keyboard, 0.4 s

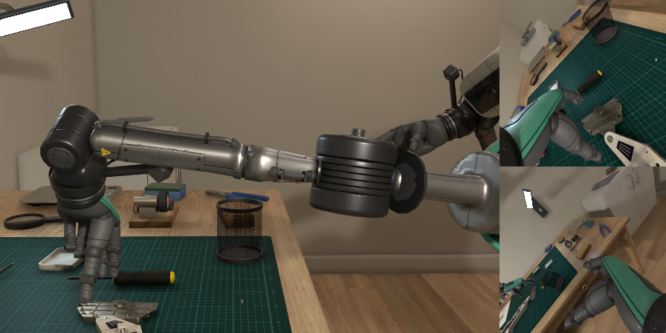R 277 168 1083, -65 32 -69, -65 23 72, 96, tips 15 -12 123, 21 106 124, 4 106 125, -13 107 122, -28 104 102. L -205 289 704, -8 99 -11, 1 -11 -99, 96, tips 15 12 123, 24 -106 124, 6 -106 126, -10 -41 66, -22 -39 59. Camera 1080, 0 18 98, 100 0 0

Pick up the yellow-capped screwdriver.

L> d5 r5 w11 i2 q20 l4 x30 thumb 0 -18 1 index 0 17 1 middle 0 17 0
